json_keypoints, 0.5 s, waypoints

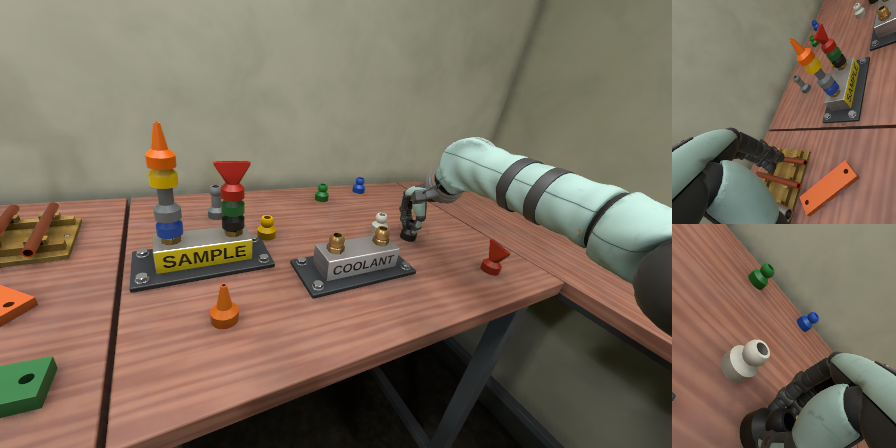R 804 -380 29, 7 -9 -99, 100 0 7, 15, tips 12 25 104, 17 52 105, 3 53 105. L 598 282 203, 0 0 -100, -91 42 0, 81, tips 13 10 103, 18 -89 104, 3 -90 105. Base. Camera 316 -29 304, 83 -32 -45, -29 -95 13
{"right": {"points": [795.4, -369.1, 148.5, 786.7, -379.8, 28.1, 821.6, -379.9, 30.6], "thumb": [12.3, 24.8, 104.2], "index": [17.5, 51.6, 105.0], "middle": [3.3, 53.2, 105.1]}, "left": {"points": [597.9, 281.6, 323.4, 552.1, 302.9, 203.5, 643.3, 260.4, 203.3], "thumb": [12.7, 10.3, 103.3], "index": [17.8, -89.0, 104.3], "middle": [3.4, -89.5, 105.2]}, "base": [0.0, 0.0, 0.000]}

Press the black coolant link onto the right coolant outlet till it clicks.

{"right": {"points": [784.4, -354.1, 184.0, 781.8, -364.4, 64.0, 802.3, -364.4, 65.3], "thumb": [14.3, 36.8, 101.2], "index": [17.5, 44.6, 103.0], "middle": [3.6, 48.8, 103.1]}, "left": {"points": [597.7, 281.8, 323.6, 551.8, 302.2, 203.6, 643.3, 260.4, 203.7]}}
